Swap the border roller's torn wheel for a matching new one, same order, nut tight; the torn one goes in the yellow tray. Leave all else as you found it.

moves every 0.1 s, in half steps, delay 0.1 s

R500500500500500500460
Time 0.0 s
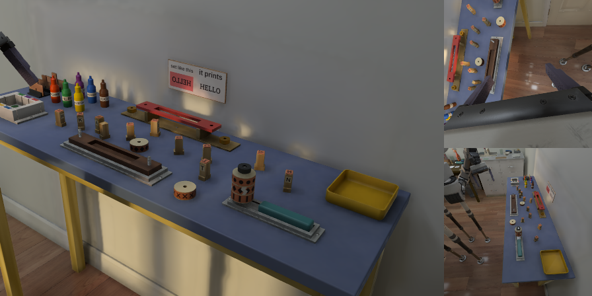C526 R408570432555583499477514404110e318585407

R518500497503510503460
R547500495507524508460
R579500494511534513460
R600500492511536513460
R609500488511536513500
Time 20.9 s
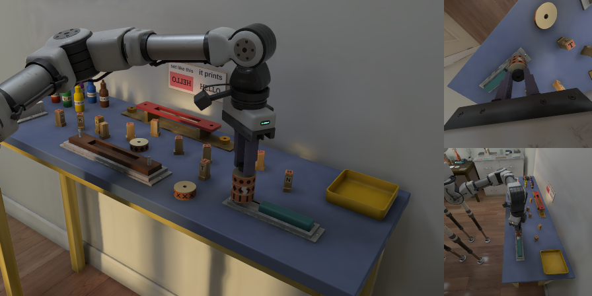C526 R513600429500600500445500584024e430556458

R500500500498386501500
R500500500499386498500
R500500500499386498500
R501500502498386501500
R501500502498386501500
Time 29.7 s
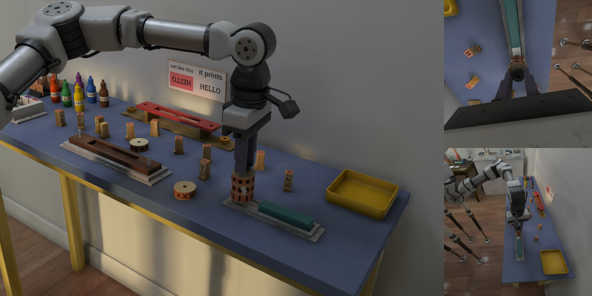C526 R513599429500600500462500408024e428543455

R500502500498386501500e501504502
R500500500500386500500e500510504
R500500500499386498500
R500500500498386501500e497498499
R500500500498386501500e498502501
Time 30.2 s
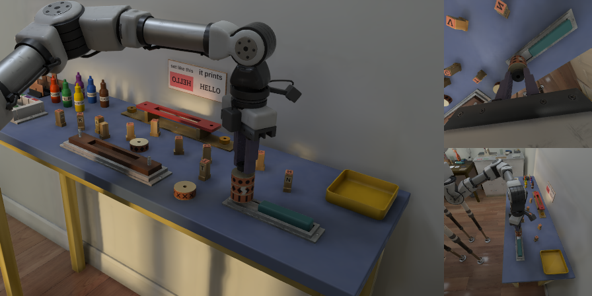C526 R513599429500600500559500419024e428543455

R500502500498388501500
R500500500499388498500e499506503
R500500500499386498500e500510504
R500500500498386501500e500500500
R500498500498386501500e502500499
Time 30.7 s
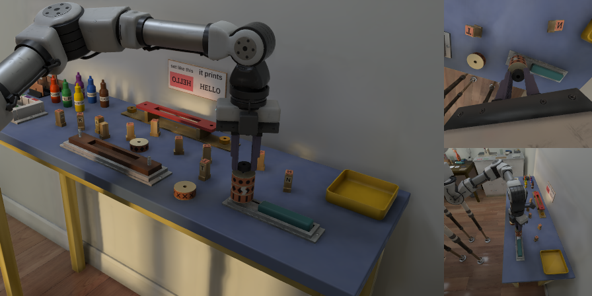C526 R513599429500600500600500509024e427544455

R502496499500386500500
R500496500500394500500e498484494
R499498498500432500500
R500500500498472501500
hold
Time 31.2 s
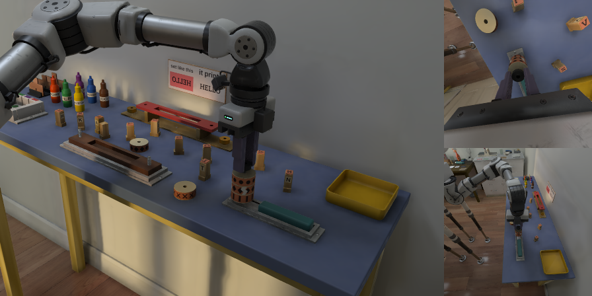C526 R513599429500600500562500579024e427541454

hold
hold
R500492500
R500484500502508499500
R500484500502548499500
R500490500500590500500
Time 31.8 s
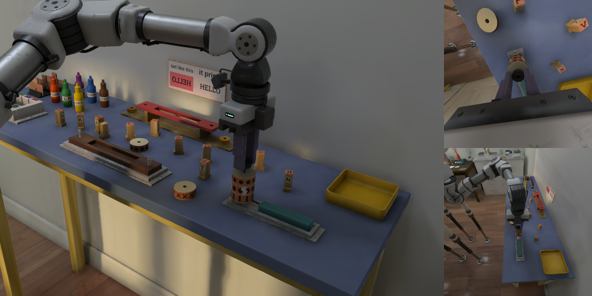C526 R513597429500600500563500578024e427541454

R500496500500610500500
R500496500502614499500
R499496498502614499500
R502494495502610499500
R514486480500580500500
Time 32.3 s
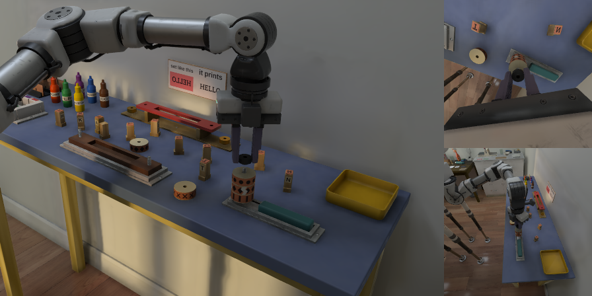C526 R513595429500600500600500497025e428546456

R527478460500550500500
R543486434500532500500e562502477
R554504417500528500500
R558526411500528500500
R557540414500530500500
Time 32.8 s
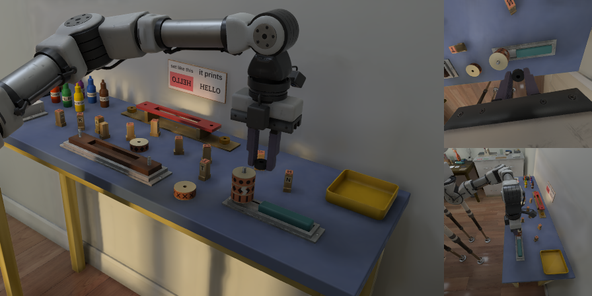C526 R522593417500600500586500450024e440548451

R553556424499528498500
R545570434499528498500
R530574456499528498500
R517568477500528500500
R505556492500518500500
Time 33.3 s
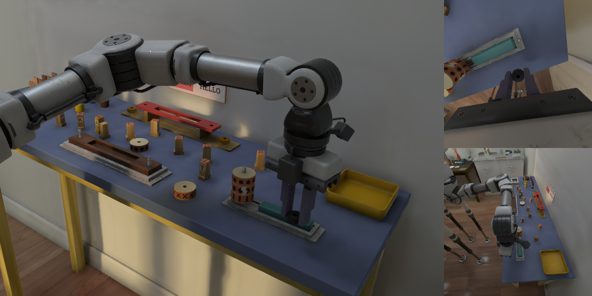C526 R534608398500600500570500429024e457556443

R501544497
R500530500
R501522502499500498518
hold
hold
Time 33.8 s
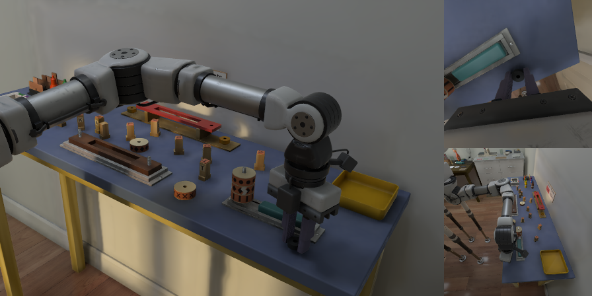C526 R535619397500600500564500423024e458561443

hold
R500500500
hold
hold
hold
R499476498
